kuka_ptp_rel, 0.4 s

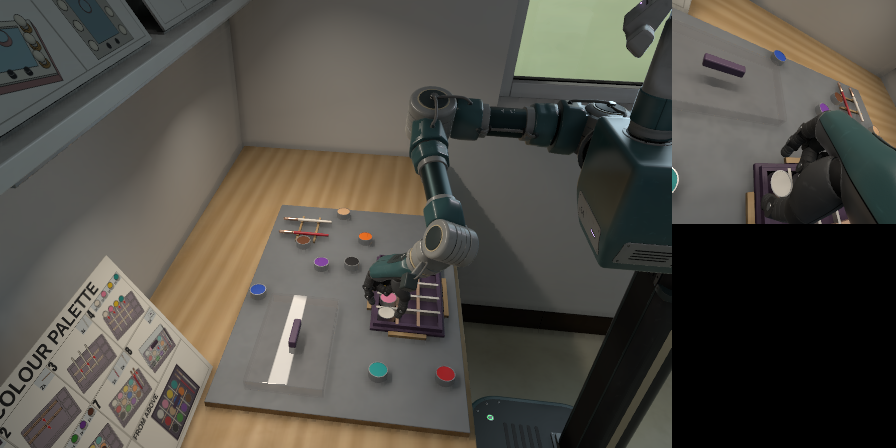R joints 93 3 -107 104 -119 98 -48, 465 99 91, 0 0 -100, 87 -49 0, 29, tips 15 16 124, 15 77 126, 6 43 73, -10 40 63, -22 39 59. Torso joints 632. Base. Camera 475 836 798, 10 -81 -57, -99 -13 1

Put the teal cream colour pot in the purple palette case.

PTP_REL {A1 -8.15, A2 -9.12, A3 5.66, A4 -12.03, A5 -9.13, A6 -0.25, A7 -13.55}
GRIP(29.2)
SET_middle({middle_x 0.0, middle_y 0.1, middle_z 1.0})
SET_ring({ring_x 0.0, ring_y 0.0, ring_z 2.5})
